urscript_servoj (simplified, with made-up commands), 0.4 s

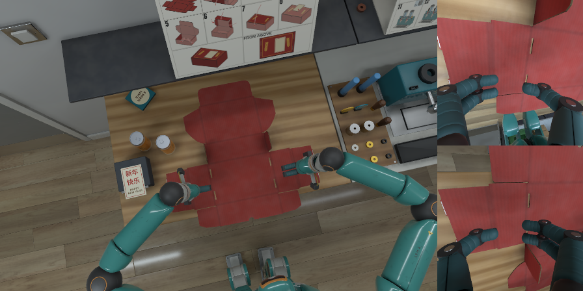R joints 90 69 -69 103 98 -72 -38, 505 -173 64, 0 27 -96, -1 96 27, 35, tips 0 -27 130, 12 25 131, -12 25 131. L joints 84 71 -62 104 -85 75 -38, 499 194 62, 1 -25 -97, 1 -97 25, 36, tips 0 27 130, 12 -25 131, -12 -26 131. Torso joints 424. Base. Camera 449 119 1193, 18 -3 -98, -20 -98 0
right: servoj([1.5707, 1.2003, -1.2007, 1.7898, 1.7036, -1.2538, -0.6708])
right: rq_move(184)
right: set_thumb([0.000, -0.027, 0.130])
right: set_index([0.012, 0.025, 0.131])
right: set_middle([-0.012, 0.025, 0.131])
left: servoj([1.4695, 1.2313, -1.0829, 1.8223, -1.4845, 1.3102, -0.6603])
left: rq_move(183)
left: set_thumb([0.000, 0.027, 0.130])
left: set_index([0.012, -0.025, 0.131])
left: set_middle([-0.012, -0.026, 0.131])
set_torso([0.424])
set_base([0.000, 0.000, 0.0000])

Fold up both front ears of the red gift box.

right: servoj([1.4478, 1.3690, -1.1924, 2.1445, 1.6117, -1.1544, -0.4981])
right: rq_move(183)
right: set_thumb([0.000, -0.026, 0.129])
right: set_index([0.012, 0.026, 0.131])
right: set_middle([-0.012, 0.026, 0.131])
left: servoj([1.3310, 1.4027, -1.0693, 2.1669, -1.5530, 1.2014, -0.5015])
left: set_thumb([0.000, 0.026, 0.130])
